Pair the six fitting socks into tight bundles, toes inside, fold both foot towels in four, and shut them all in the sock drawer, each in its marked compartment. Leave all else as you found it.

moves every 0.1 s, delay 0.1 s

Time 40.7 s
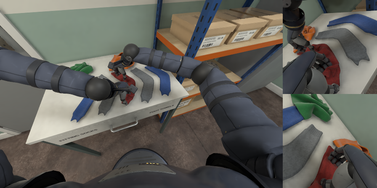C552 R468603366499600501428499570052t515513624i521582625m504579625r487579622l472581609e563562323 L483603322516599500490501401051t515487625i521420625m504421625r488421622l472418609e398524292 E495552

R497500503i500498501 L500501496
R497500502 L500501496
R498500502 L500500497
R498500503 L500500497
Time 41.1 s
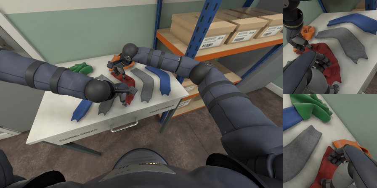C552 R467603367499600501428499570050t515514624i521579626m504579625r487580622l472582609e561562323 L483603321516599500490501401051t515486625i521421625m504420625r487420622l472418609e398524292 E495552

R498500503 L500500496
R497500502 L500500496
R497500502 L500500497
R497500502 L500500497
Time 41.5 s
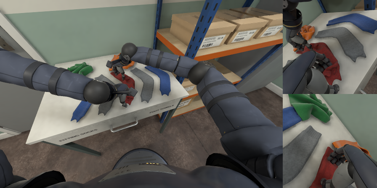C552 R466603368499600501428499570050t515514624i521579626m504579625r487580622l472582609e560562323 L483603319516599500490501401051t515486625i521421625m504420625r487420622l472418609e398524292 E495552

R497500503 L499500496
R497500503500499500500 L499500496501500500500
R498500503 L500501497
R498500502 L500501497
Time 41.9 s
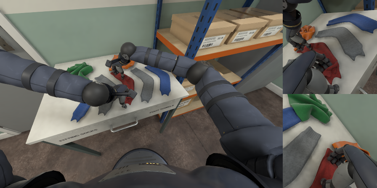C552 R465603369499600501428499569050t515514624i521579626m504579625r487580622l472582609e558562323 L482603318516599501490502401051t515486625i521421625m504420625r487420622l472418609e398524292 E495552

hold
R499500500 L500500499
Ri500500499 Lm499501500
hold
R500499500 L500499500
R500493500i500501501 L497493499499500499500
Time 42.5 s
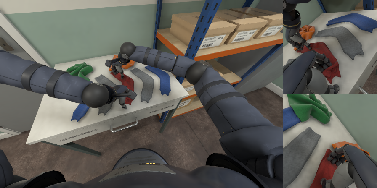C552 R464603369499600501428499569050t515514624i521579625m504579625r487580622l472582609e558562323 L482603317516599501490502401051t515486625i521421625m504420625r487420622l472418609e397524292 E495552

R500485500 L494485498499500498500e489489486
R500480499 L492480497500501497500e487483480
R500478499 L491478496500500496500e485484477
R500477500 L490478496499500496500e483488475
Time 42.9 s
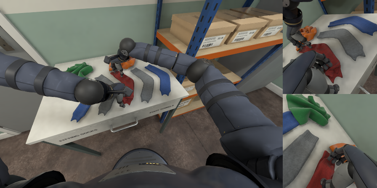C552 R465597369499600501428499569050t515514624i521580626m504579625r487580622l472582609e558558324 L480597317519598500490502401050t515486625i521421626m503421625r487420622l472418609e392519284 E495552

R500478500 L490478497499500496500e482493475
R500480500 L491480498499500497500
R500483500 L493483498500501497500
R501489500 L496490499
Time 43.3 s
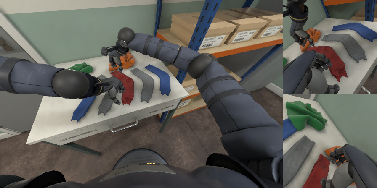C552 R464588369499600501428498569050t515514624i521580626m504579625r487580622l472582609e557553324 L476587315525597499490502401050t515486625i521421626m503421625r487420622l472418609e385516274 E495552

L499497499
hold
hold
L500499500
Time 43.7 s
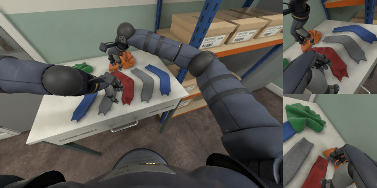C552 R465586369499600501428499569050t515514624i521580626m504579625r487580622l472582609e557553324 L475586315526597499489502401050t515486625i521421626m503421625r487420622l472418609e384516273 E495552

R500496500e500498500 L500496500e500496501
R500490500e500491500 L500490500e500490501
R500483500e500483500 L500483500e500483500
R500478500e500478500 L500477499e500479499
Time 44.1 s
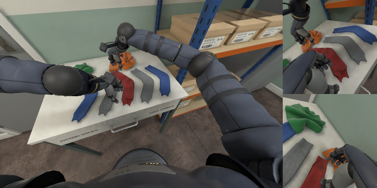C552 R465586369499600501428499569050t515514624i521580626m504579625r487580622l472582609e557553324 L475586315526597499489502401050t515486625i521421626m503421625r487420622l472418609e384516273 E495552

R500473500e500475500 L500473500e500475498
R500472500e500475500 L500473500e501475498
R500476500e500477500 L500477500e501477499
R500479500e501480500 L500479500e500479500
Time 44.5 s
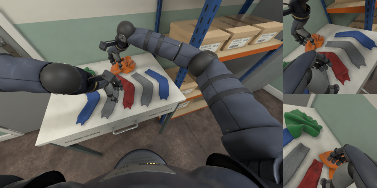C552 R465584369499600501428498569050t515514624i521580626m504579625r487580622l472582609e557551324 L475584315526597499489502401050t515486625i521421626m503421625r487420622l472418609e384514272 E495552

R500479500e501479500 L500479500e500479501
R500479499e501478500 L500478500e500479501
R500478499e501478500 L500478500e500478501
R500478500e500478500 L500478500e501478500
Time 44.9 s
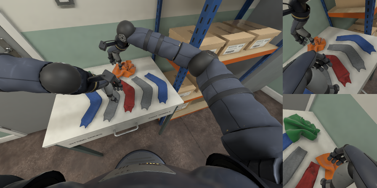C552 R465585369499600501428499569050t515514624i521580626m504579625r487580622l472582609e557551324 L475584315526597499489502401050t515486625i521421626m503421625r487420622l472418609e384514272 E495552

R500479500e500479500 L501479500e501479501
R500483500e501482500 L500483500e501481503
R500490500e501488500 L500490500e500487503
hold
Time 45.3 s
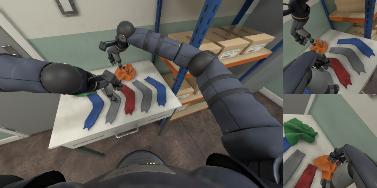C552 R464586369499600501428499569050t515514624i521580626m504579625r487580622l472582609e557553324 L475585315526597499489502401050t515486625i521421626m503421625r487420622l472418609e384516273 E495552

hold
hold
hold
hold
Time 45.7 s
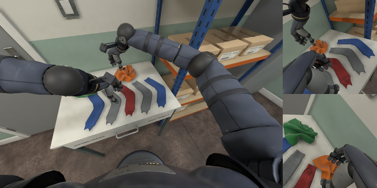C552 R464586369499600501428499569050t515514624i521580626m504579625r487580622l472582609e557553324 L475586315526597499489502401050t515486625i521421626m503421625r487420622l472418609e384516273 E495552

hold
L496499502500499501500
L488496505502498502500
L479493509504496504500
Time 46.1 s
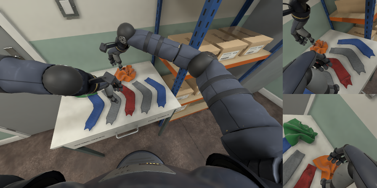C552 R464586369499600501428499569050t515514624i521580626m504579625r487580622l472582609e557553324 L473585316524597501491503400050t515486625i521421626m503421625r487420622l472418609e383516271 E495552

L470491511505495505500
L461489513505494507500
L453488512506492508500
L447487510506491509500
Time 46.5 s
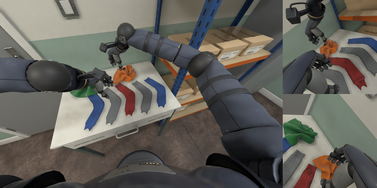C552 R464586369499600501428499569050t515514624i521580626m504579625r487580622l472582609e557553324 L459582321516598509498509400050t515486625i521421626m503421625r487420622l472418609e376518260 E495552

L443487506505491509500
L440488502503491509500
L440492496501491508500
L444496491500492507500
